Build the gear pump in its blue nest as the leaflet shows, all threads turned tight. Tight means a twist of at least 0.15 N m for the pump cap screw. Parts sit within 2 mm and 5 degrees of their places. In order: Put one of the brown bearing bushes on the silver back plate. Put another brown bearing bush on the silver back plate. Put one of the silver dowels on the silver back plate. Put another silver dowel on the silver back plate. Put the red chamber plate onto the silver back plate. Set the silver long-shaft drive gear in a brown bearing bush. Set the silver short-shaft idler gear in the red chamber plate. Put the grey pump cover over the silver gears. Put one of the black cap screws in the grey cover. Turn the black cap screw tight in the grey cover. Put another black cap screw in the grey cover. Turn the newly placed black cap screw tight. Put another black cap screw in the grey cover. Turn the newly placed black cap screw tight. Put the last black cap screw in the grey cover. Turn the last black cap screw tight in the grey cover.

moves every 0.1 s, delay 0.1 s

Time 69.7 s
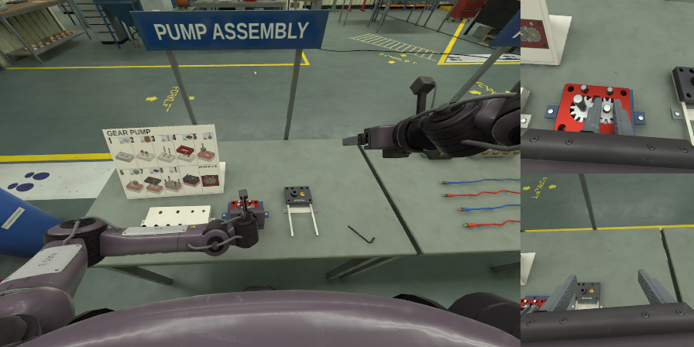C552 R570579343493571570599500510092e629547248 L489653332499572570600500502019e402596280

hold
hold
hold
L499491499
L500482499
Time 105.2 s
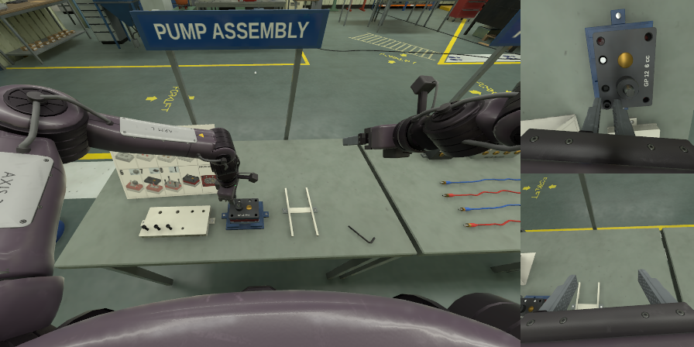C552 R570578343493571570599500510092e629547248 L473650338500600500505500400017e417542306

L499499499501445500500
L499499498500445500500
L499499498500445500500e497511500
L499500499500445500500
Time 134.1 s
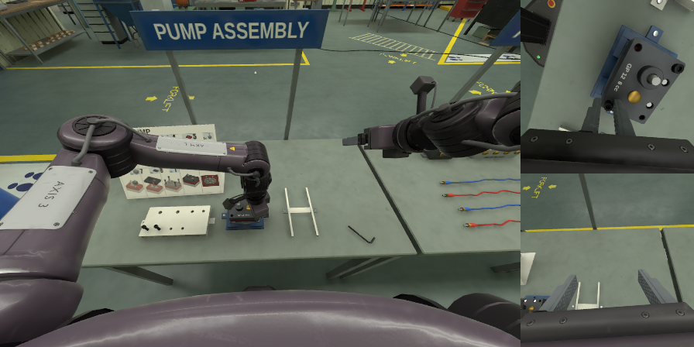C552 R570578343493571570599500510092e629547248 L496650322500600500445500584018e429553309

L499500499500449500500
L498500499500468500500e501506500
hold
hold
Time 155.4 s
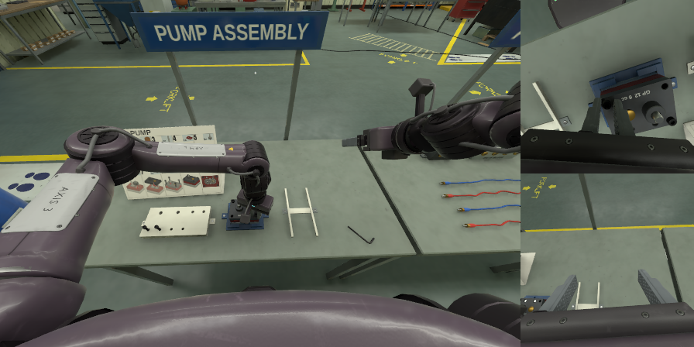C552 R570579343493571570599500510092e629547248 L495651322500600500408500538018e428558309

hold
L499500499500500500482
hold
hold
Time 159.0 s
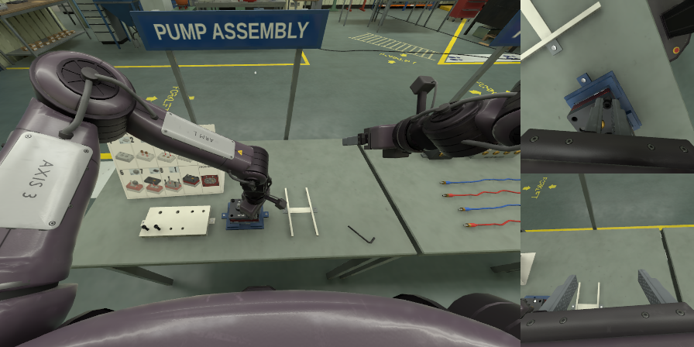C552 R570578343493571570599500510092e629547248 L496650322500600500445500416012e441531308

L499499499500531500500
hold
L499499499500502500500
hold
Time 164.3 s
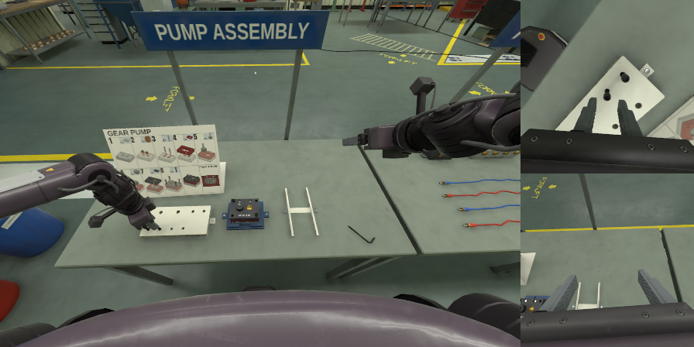C552 R570579343493571570599500510092e629547248 L404651315500600500438500579031e371549257

L499505498500499500492
L499512498
L499514498
L500513498
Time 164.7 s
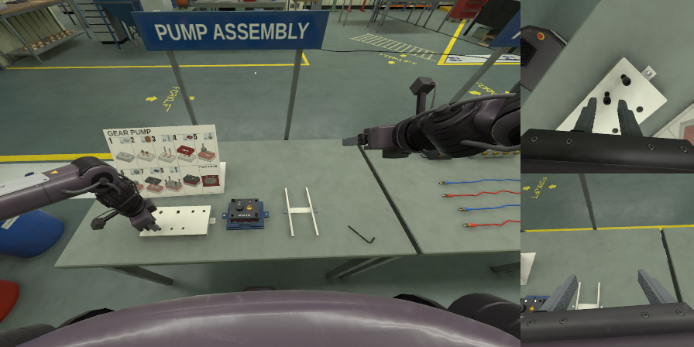C552 R570579343493571570599500510092e629547248 L404655315500600500437500578029e371550259

hold
L500502499
hold
L500499499500500500476
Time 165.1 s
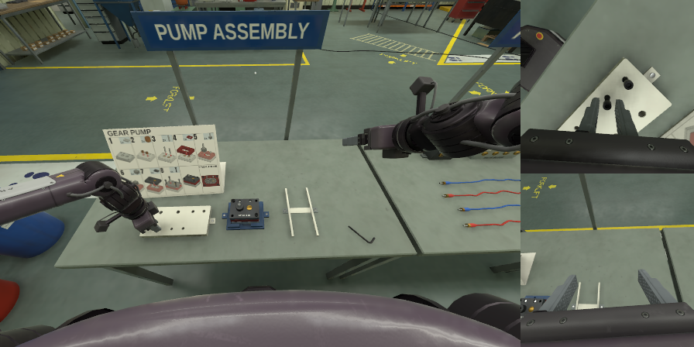C552 R570579343493571570599500510092e629547248 L404657315500600500438500578023e371551259

hold
hold
hold
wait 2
L500487499
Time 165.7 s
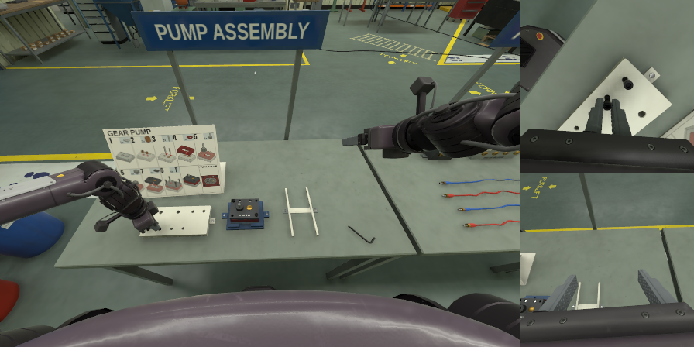C552 R570579343493571570599500510092e629547248 L404657315500600500438500578011e371551259

L502474499
L512472502500498500500
L523477505500496500500
L537482509500493500500
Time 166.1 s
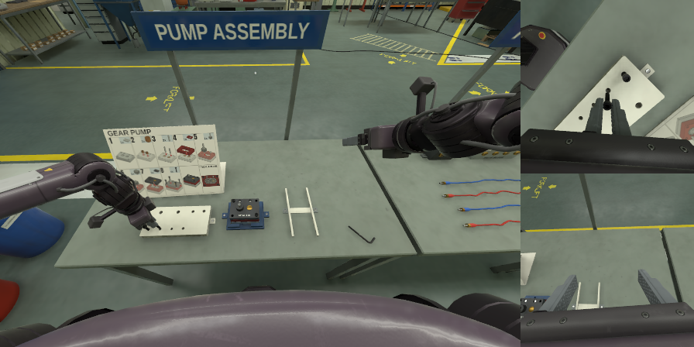C552 R570579343493571570599500510092e630547248 L407647316500600500436500577011e371549259

L547486512500490500500
L552488512500488500500
L552489512500488500500e522493541
L552490512500489500500e528493543
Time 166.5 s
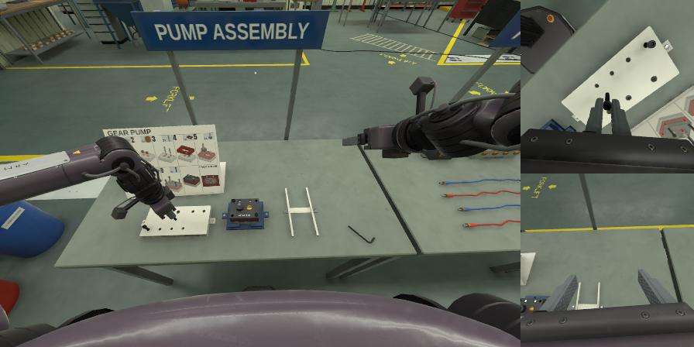C552 R570579343493571570599500510092e629547248 L427642320500600500425500566011e379546275

L552489513500489500500e532489542
L551489512500489499500e535486538
L550489513500489499500e538486535
L550490512500489500500e542486533
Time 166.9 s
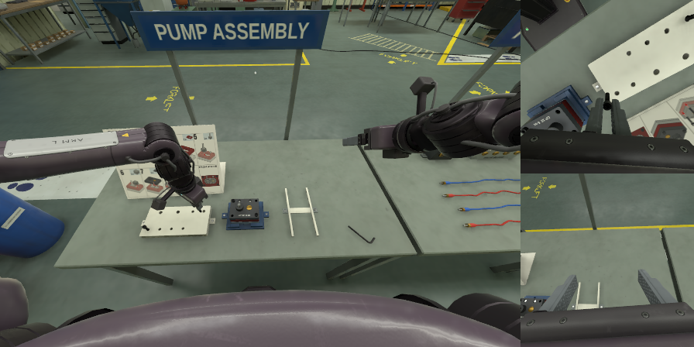C552 R570579343493571570599500510092e629547248 L450637326500600500415500553011e394540292

L551489513501489500500e542491529
L551489513500489500500e542494525
L550490512500489499500e548491522
L550490512501488499500e548491518
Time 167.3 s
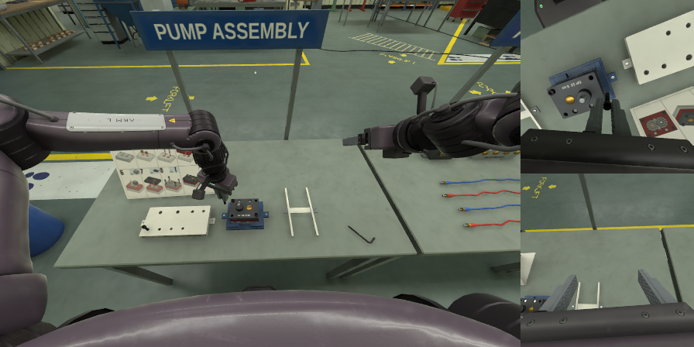C552 R570578343493571570599500510092e629547248 L473632332499600499407500537011e414536303

L549493512501488500500e546498515
L541504510500491500500
L530516507500494499500
L515520503
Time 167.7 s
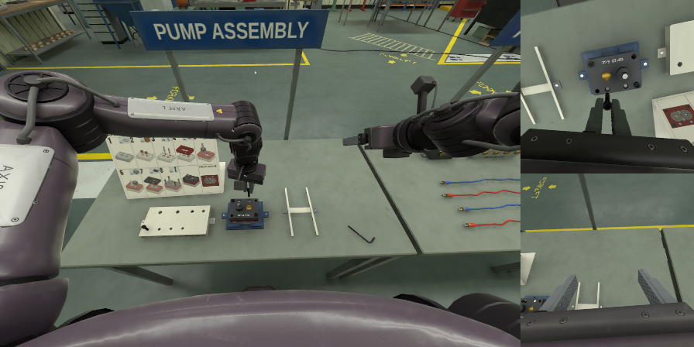C552 R570578343493571570599500510092e628547248 L493632337499600499403499523011e431538309

L503518500
L498510499
L498503498500500500500
hold
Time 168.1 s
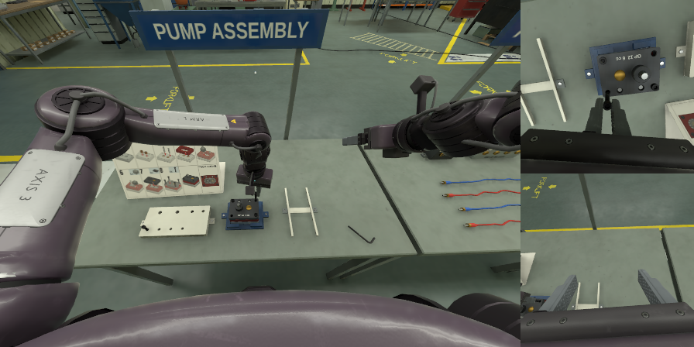C552 R569578342493571570599500510092e629547248 L495639338500600500402500521011e433541309

hold
L499504499
L499509499501500500500
L498512499
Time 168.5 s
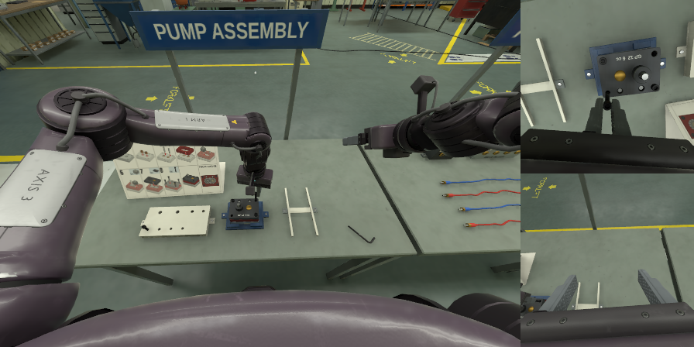C552 R570578343493571570599500510092e629547248 L495640338500600500402500521011e433543309

L498513499
L499513499
L499513499e506504501
L499512498e505505501
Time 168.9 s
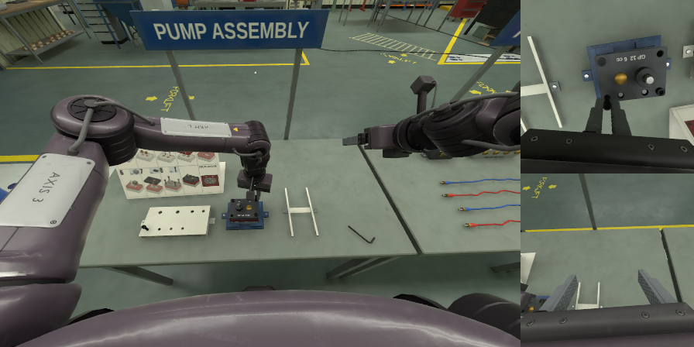C552 R570578343493571570599500510092e629547248 L495646338500600500402500521011e434545310

L500510498
L499506498
hold
hold
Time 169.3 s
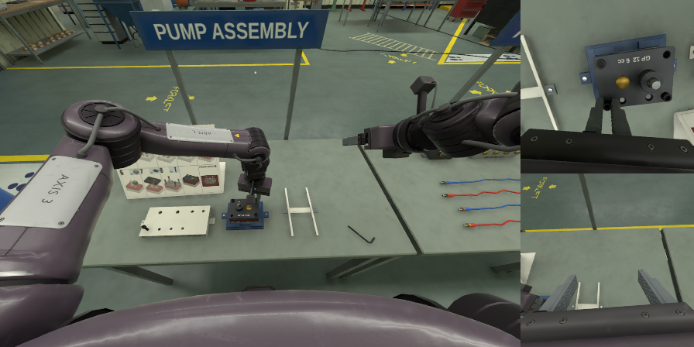C552 R570578343493571570599500510092e629547248 L495650338500600500402500521011e435547310

hold
L499501499500523500500
L499501499500546500500e509487500
L500500499500555500500
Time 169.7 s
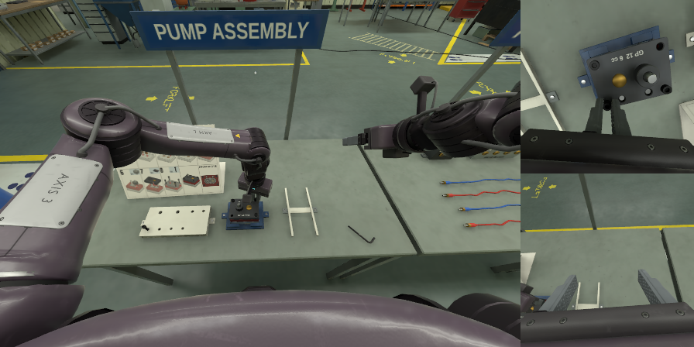C552 R570578343493571570599500510092e629547248 L495650338500600500415500552011e436544310

L500500499500556500500
L500500498500555500500e513486499
L500500498500555500500
L500500498500555500500e510492499
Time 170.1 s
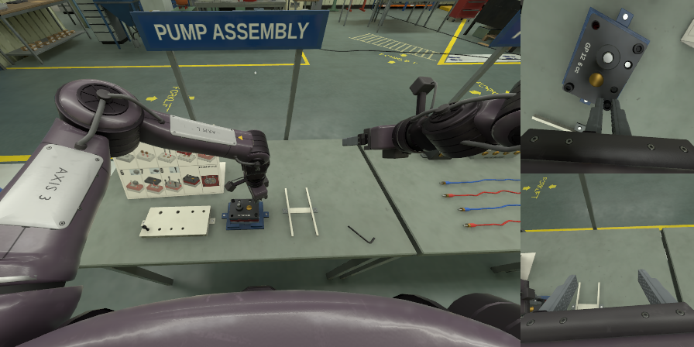C552 R570579343493571570599500510092e629547248 L495650338500600500482500598011e440538309

L500500498500555500500e505497499
L500500498500555500500e503500500
L500500498500555500500e503500500
L500500497500555500500e502501500
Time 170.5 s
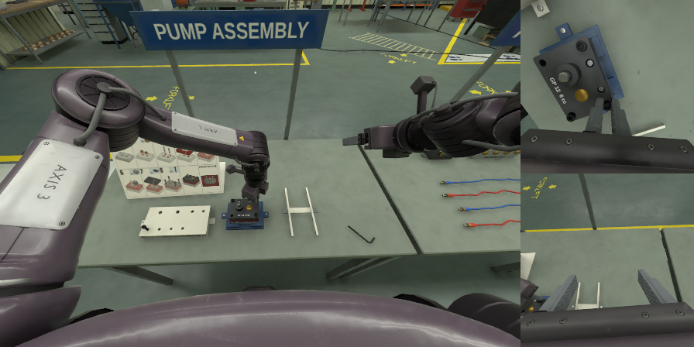C552 R570578343493571570599500510092e629547248 L495650338500600500552500585011e441536309

L500500497500555500500e501505501
L500500497500555500500e501503501
L500500497499555500500e503500500
L499500497499555500500e502501500
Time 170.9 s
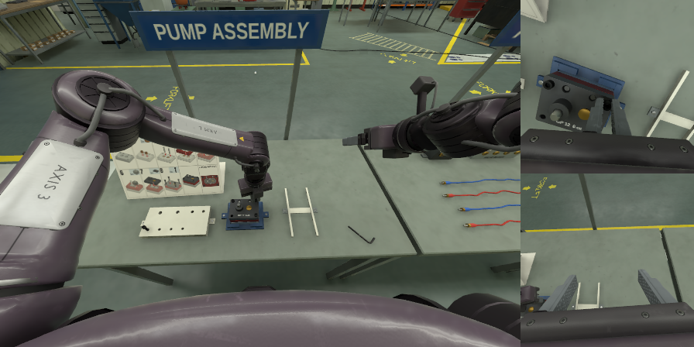C552 R570579342493571570599500510092e629547248 L495650338500600500600500508011e441536309

L499500497500555500500e500505501
L499500497500555500500e501504501
L499500497499555500500e503500500
L499500497500555500500e504500500
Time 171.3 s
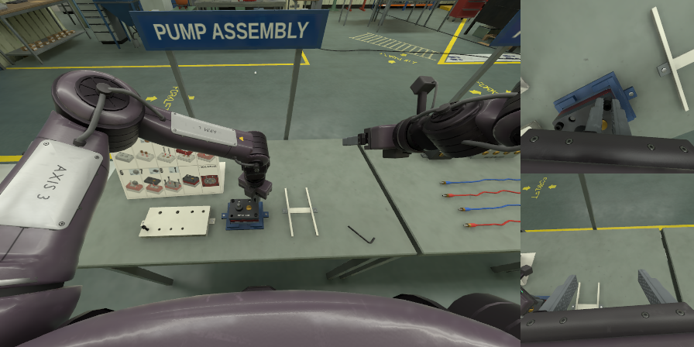C552 R570578342493571570599500510092e629547248 L495650338500600500573500431011e441536309

L499500497500555500500e504500500
L499500497500555501500e504500500
L499500498500555501500e503504501
L498500498499555500500e501503501
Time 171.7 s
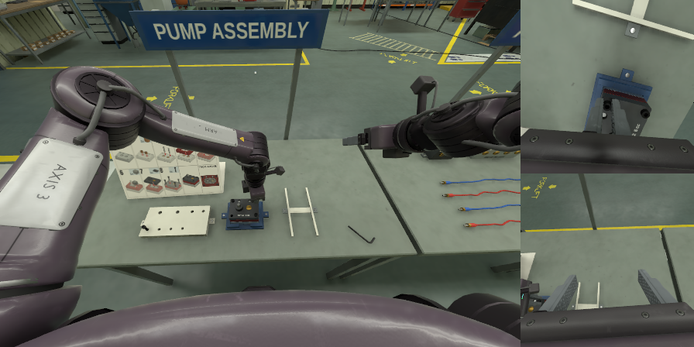C552 R570578342493571570599500510092e629547248 L495650338500600501508501400011e442535308

L498500498499555500500e502500500
L498500498500555500500e503500500
L499500498500551501510
L499499498500532501507
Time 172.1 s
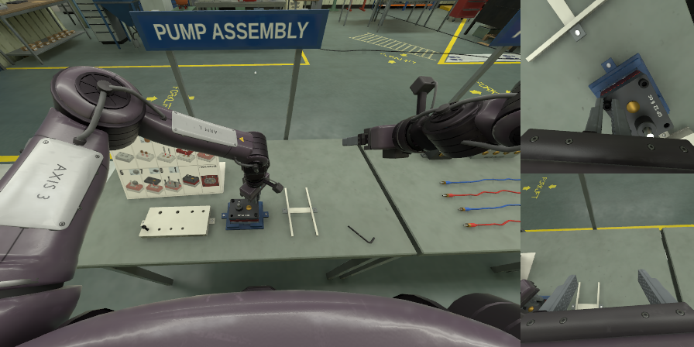C552 R569579343493571570599500510092e629547248 L495650338500600500426500433011e443534308

L499499498500511500500
L499499499
L499499500500496500500
L499499500500476500500
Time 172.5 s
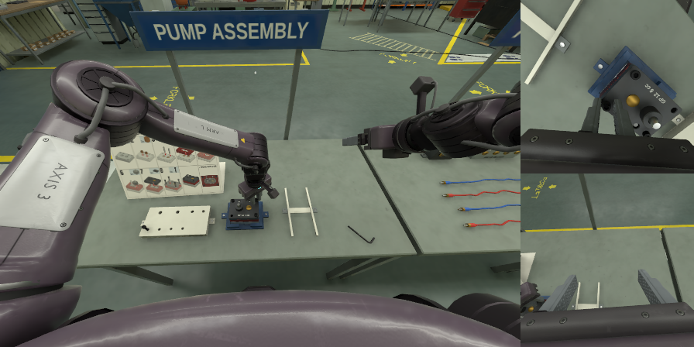C552 R569579343493571570599500510092e629547248 L495650337500600500421500439018e443533308

L499499499500456500500
L499500499500447500500
L499500499501445500500
L499499499501445500500
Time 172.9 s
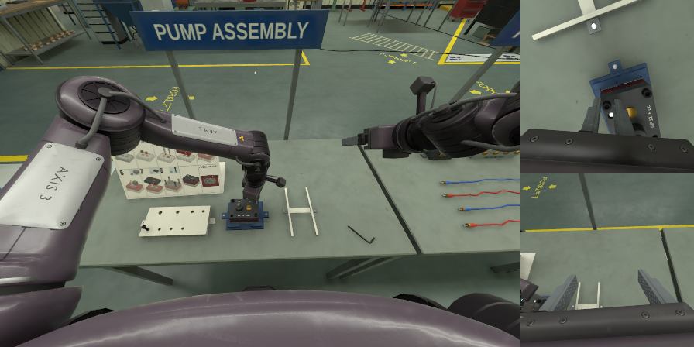C552 R569579343493571570599500510092e629547248 L495650338499600500483500401018e439540309

L499499499500446499500
L499500499500445499500
L499500499500445500500
L498499499500445500500
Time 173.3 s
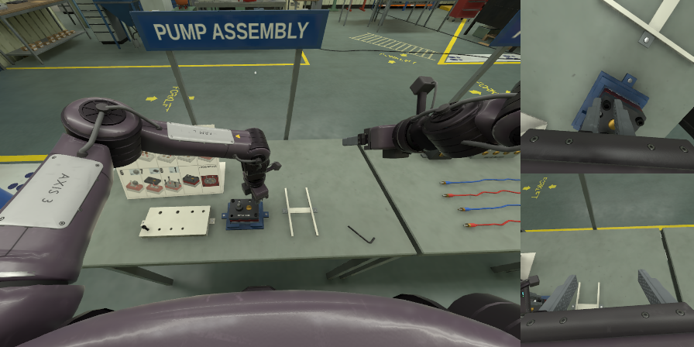C552 R570579343493571570599500510092e629547248 L495650338500600500562500421018e435548310

L499499499500445500500
L499500499500446500500e499512500
L499500499500446500500e501505500
L499499499500445500500e503499501
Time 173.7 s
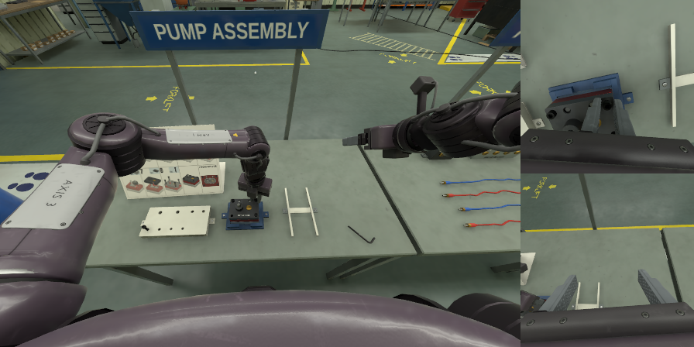C552 R570578343493571570599500510092e629547248 L495650338500600500600500493018e433552310

L499499499500445500500e503500501
L499499498501445500500e502502501
L499500498500445500500e501504500
L499499499500445500500e504500501
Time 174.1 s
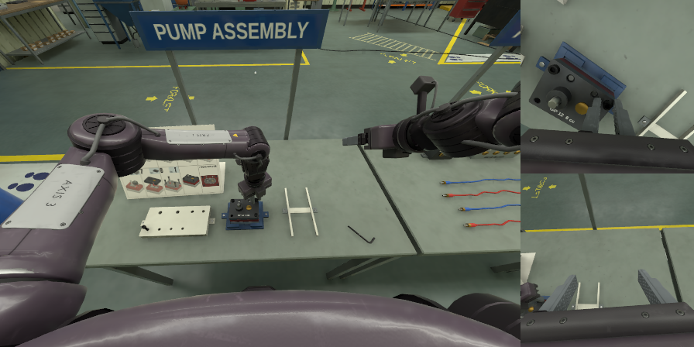C552 R570578343493571570599500510092e629547248 L495650338500600500579500561018e433553310

L499499499500445500500e504499501
L500499499500446500500e504500501
L499500499500446500500e503499500
L499499499500445500500e503501501
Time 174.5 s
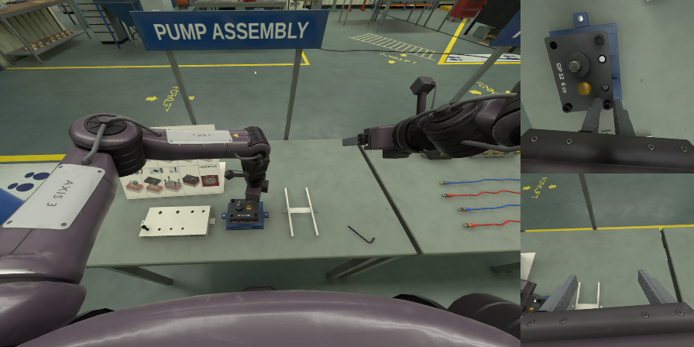C552 R570579343493571570599500510092e629547248 L495650338500600500497500600018e433552310

L499499499500445500500e502501500
L498500498500445500500e502504501
L499499499501445500500e500501499
L499499499501445500500e501504500
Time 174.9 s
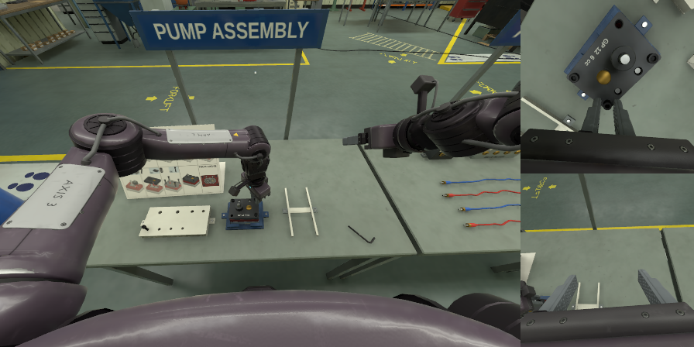C552 R570578343493571570599500510092e629547248 L495650338500600500424499565018e433553310

L499499499500449500500
L499499499500468499500
hold
L499499499500499500500
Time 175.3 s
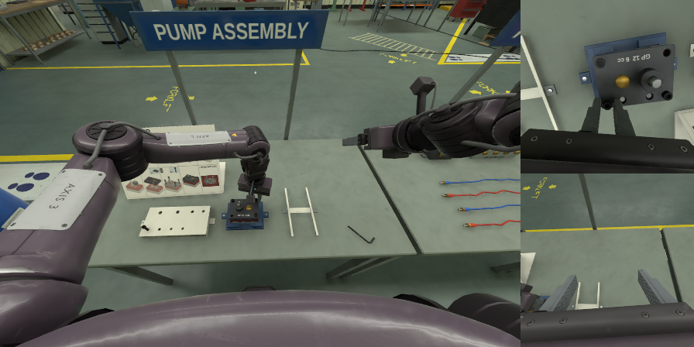C552 R570579343493571570599500510092e629547248 L495650338500600500402500521018e432556309

L499500499500500500500
L499500499500500500482
L499499498
hold
L499499499
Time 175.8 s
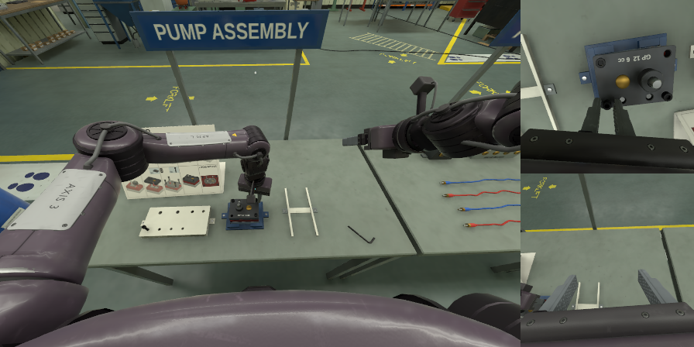C552 R570579343493571570599500510092e629547248 L495650338500600500402500521012e432556309

hold
hold
L499499499500504500500
L499499499500523500500e503492500
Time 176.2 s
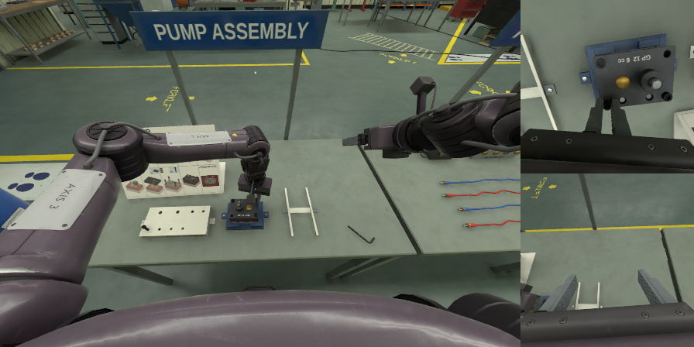C552 R570579343493571570599500510092e629547248 L495650338500600500403500523012e432556310

L499499499500544500500
L499499499500553500500
L499499499500554500500e508484501
L499499499500555500500
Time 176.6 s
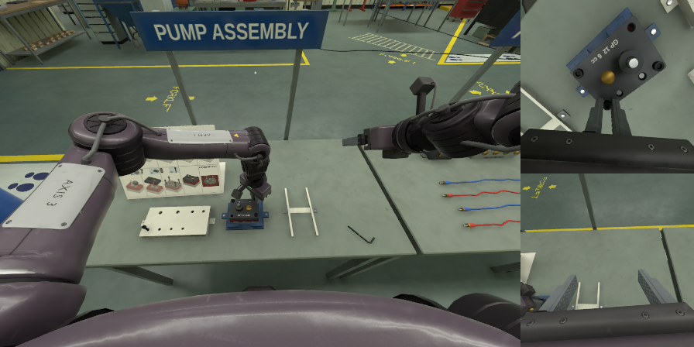C552 R570579343493571570599500510092e629547248 L495651338500600500444500583012e434550310

L499499499500555500500
L499499499500555500500e510484500
L499499499500555500500
L499499499500554500500
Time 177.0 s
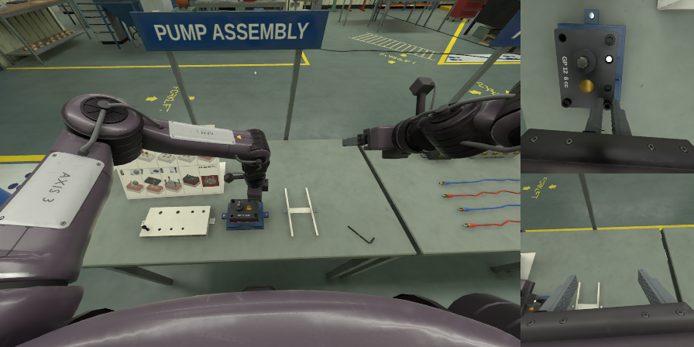C552 R570579343493571570599500510092e629547248 L495651338500600500524500597012e437543310

L499499499500554500500e512484498
L499499499500555500500
L499499499500555500500e509492499
L499499499500555500500e504498500
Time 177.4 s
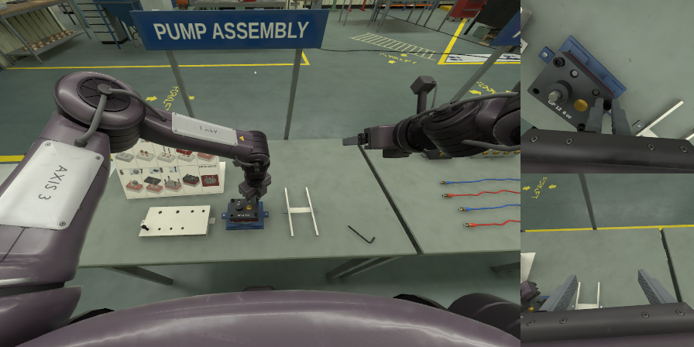C552 R570578343493571570599500510092e629547248 L495650338500600500588500547012e441536309

L499499499500555500500e503500500
L499499499500554500500e502500500
L499499499500554500500e501501500
L499499499500555500500e501501500
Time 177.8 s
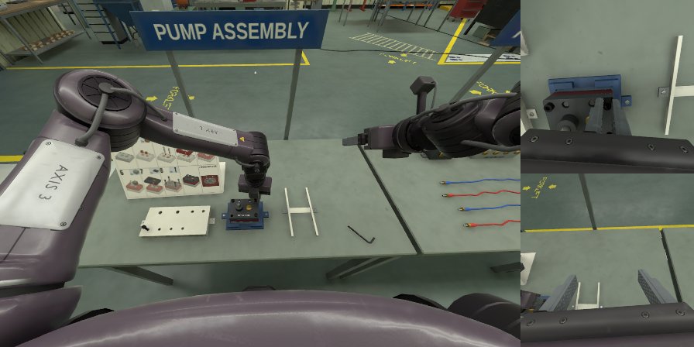C552 R570578343493571570599500510092e629547248 L495650338500600500594500467012e441536309

L499499499500555500500e502500500
L499499499500555500500e502500500
L499499499500555500500e501503501
L499499499500555500500e501504501
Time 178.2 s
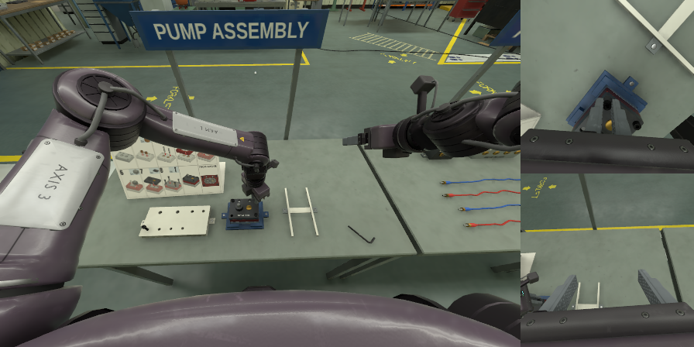C552 R570579343493571570599500510092e629547248 L495650338500600500538500408012e441536309

L499499499500555500500e503500500
L499498499500555500500e503500500
L499498499500555500500e501500500
L499498499500554500500
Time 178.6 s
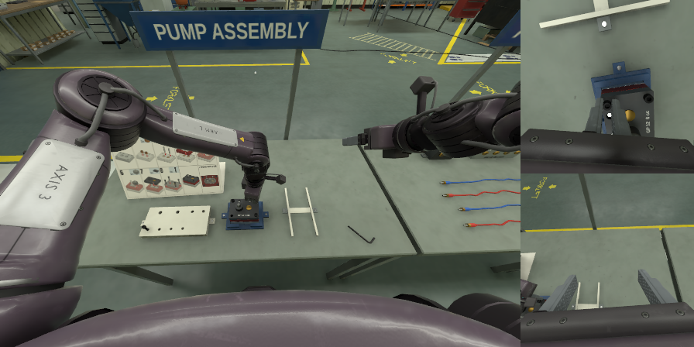C552 R570579343493571570599500510092e629547248 L495650338500600500457500410012e441536309

L499498499500551500510
L499498499500532500506
hold
L499498499500501500500
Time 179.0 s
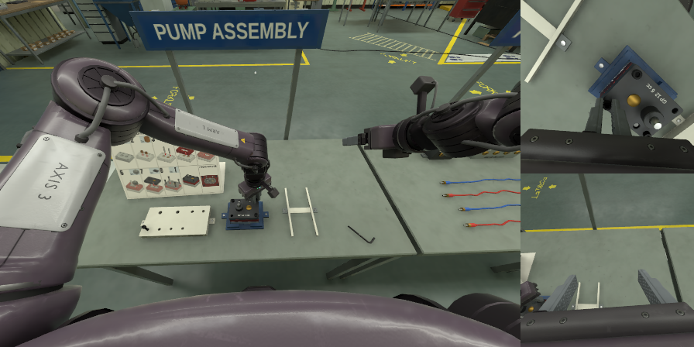C552 R570578343493571570599500510092e629547248 L495650338500600500419500441012e444532308

hold
hold
L499500499500496500500
L499500499500477500500
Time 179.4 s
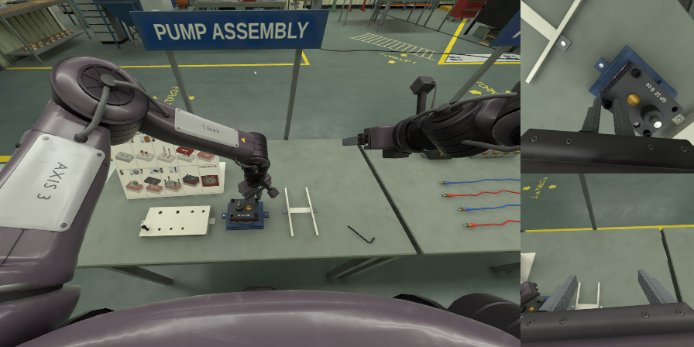C552 R569578343493571570599500510092e629547248 L495650338500600500421500439018e444532308

L499500499500456500500
L499500498500447500500
L499499498500445500500
L499499499501445500500
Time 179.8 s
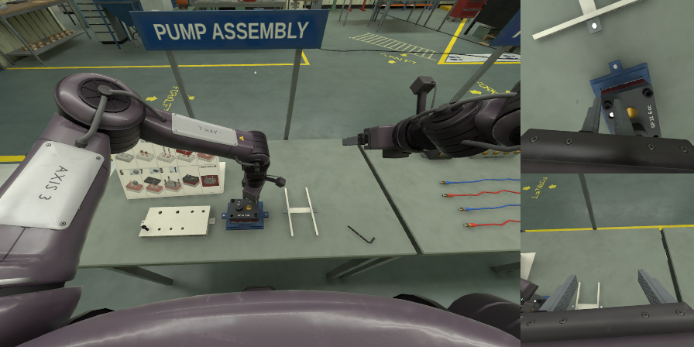C552 R569579343493571570599500510092e629547248 L495650338500600500483500401018e439539309

L499499499501446500500
L499499498500446500500
L499500499500445500500
L499500499500445500500
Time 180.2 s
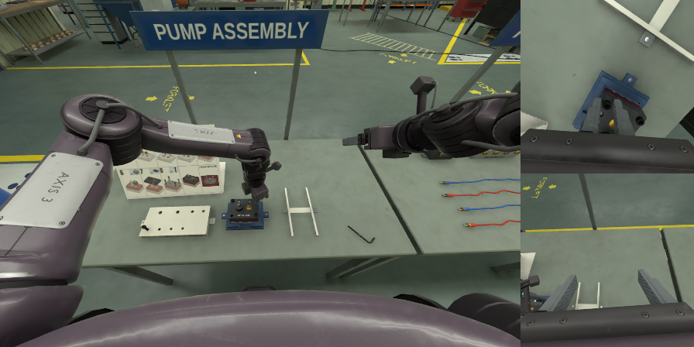C552 R570578343493571570599500510092e629547248 L495650338500600500562500421018e435547310

L499499499500445500500
L499499499501445500500
L499500499501445500500e500507500
L499500499500446500500
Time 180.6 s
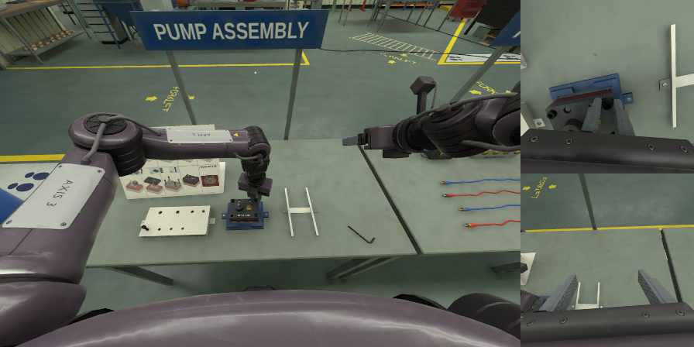C552 R570579343493571570599500510092e629547248 L495650338500600500600500493018e433553310

L500499499500446500500e503500500
L499499498500445500500e502499500
L499499499501445500500e502498500
L498500499501445500500e502497500
